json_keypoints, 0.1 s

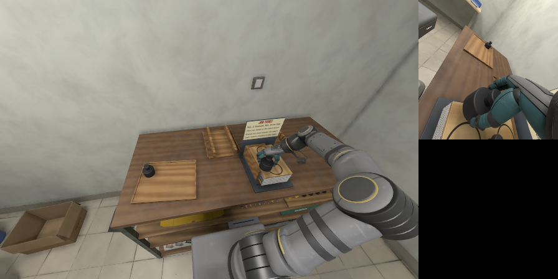R 392 -197 166, 0 0 -100, 50 87 0, 52, tips 13 4 105, 19 69 106, 4 68 105. Base. Camera 22 143 696, 73 -13 -67, -17 -99 0
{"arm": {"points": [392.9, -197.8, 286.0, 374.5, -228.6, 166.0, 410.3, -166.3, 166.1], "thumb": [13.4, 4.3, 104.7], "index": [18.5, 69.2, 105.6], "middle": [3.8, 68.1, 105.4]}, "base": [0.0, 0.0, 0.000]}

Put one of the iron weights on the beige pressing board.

{"arm": {"points": [393.5, -220.7, 293.8, 378.7, -245.1, 173.8, 407.1, -195.7, 173.8], "thumb": [14.9, 31.4, 101.0], "index": [17.6, 52.1, 102.6], "middle": [4.0, 57.9, 103.2]}, "base": [0.0, -0.1, 0.000]}
